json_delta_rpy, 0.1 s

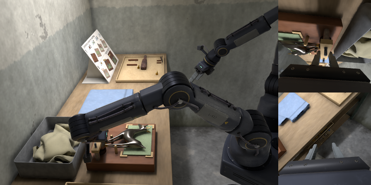R 451 -108 157, 52 10 -85, -5 -99 -14, 50. L 530 509 113, 39 -52 -76, 80 60 0, 27. Base. Camera -100 944 731, 59 -65 -49, -76 -65 -5

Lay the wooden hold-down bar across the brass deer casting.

{"left": {"position": {"x": -0.2, "y": 0.5, "z": 0.0}, "grip": 0.38}}
